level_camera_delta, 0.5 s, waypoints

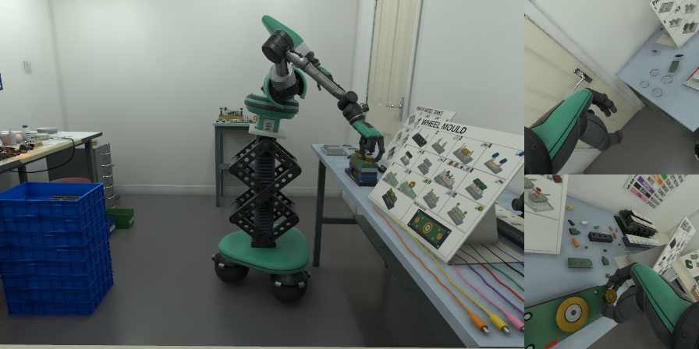R 397 263 1234, 0 100 1, 69 1 -72, 33, tips 15 23 125, 24 71 126, 6 70 126, -10 40 62, -22 39 57. L 383 39 2194, 1 100 0, -97 1 25, 36, tips 15 -21 124, 24 -72 125, 6 -73 126, -10 -40 66, -21 -39 60. Base. Camera 1164, 0 26 97, 100 -2 0

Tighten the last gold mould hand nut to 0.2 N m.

R499499498500447499499t499501500i500500500m500500500r500500504l501500502 L500501500500500500501t500500500i500500500m499500500r500500499l500500500 B500500500
